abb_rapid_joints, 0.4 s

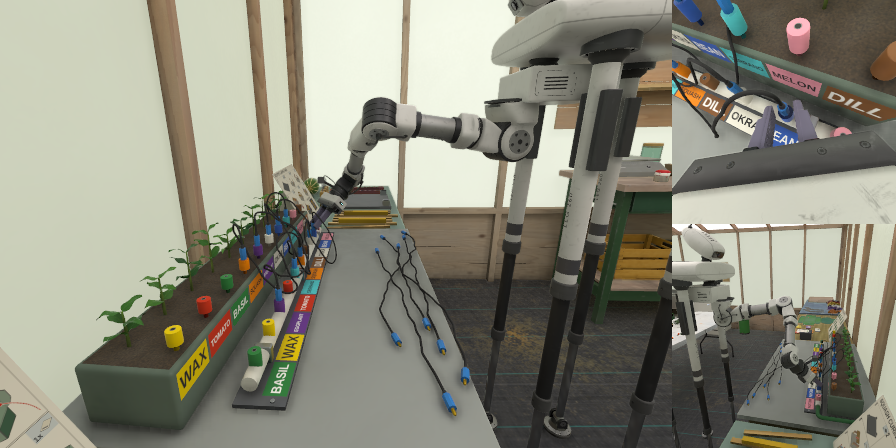R joints -15 103 121 102 -57 -83 -130, 806 -145 83, 59 41 -69, 57 -82 0, 26. Torso joints 684. Base. Camera 630 975 413, 9 -96 -28, -100 -8 -2
MoveAbsJ [-14.7,103.2,121.2,101.7,-57.4,-83.4,-130.1], vmax, fine, tool0;
g_MoveTo 26.4;
Set_torso [683.6];
Set_base [0.0,0.0,0.0];

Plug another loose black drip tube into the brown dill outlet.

MoveAbsJ [-16.2,106.6,118.4,106.1,-60.5,-83.9,-129.0], vmax, fine, tool0;
g_MoveTo 30.4;
